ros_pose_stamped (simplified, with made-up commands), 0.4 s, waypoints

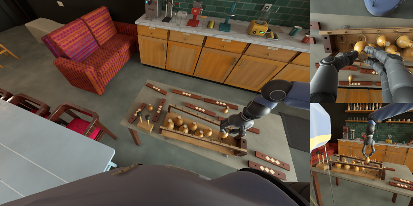R 427 -443 236, 1 0 -100, 33 95 0, 12, tips 0 -18 176, 15 17 177, -15 16 178. Base. Camera 124 -6 933, 58 4 -82, 5 -100 -1
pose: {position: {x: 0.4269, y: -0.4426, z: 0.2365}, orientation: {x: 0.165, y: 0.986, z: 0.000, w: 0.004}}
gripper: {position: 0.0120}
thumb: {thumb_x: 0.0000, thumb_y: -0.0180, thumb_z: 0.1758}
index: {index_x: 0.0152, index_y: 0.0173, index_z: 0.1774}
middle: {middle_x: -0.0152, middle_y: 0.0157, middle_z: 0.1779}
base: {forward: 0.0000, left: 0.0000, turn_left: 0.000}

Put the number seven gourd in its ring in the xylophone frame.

pose: {position: {x: 0.4224, y: -0.4443, z: 0.1581}, orientation: {x: 0.165, y: 0.986, z: 0.007, w: 0.001}}
gripper: {position: 0.0000}
thumb: {thumb_x: 0.0000, thumb_y: -0.0087, thumb_z: 0.1726}
index: {index_x: 0.0152, index_y: 0.0096, index_z: 0.1745}
middle: {middle_x: -0.0152, middle_y: 0.0075, middle_z: 0.1750}
base: {forward: -0.0001, left: -0.0001, turn_left: -0.001}
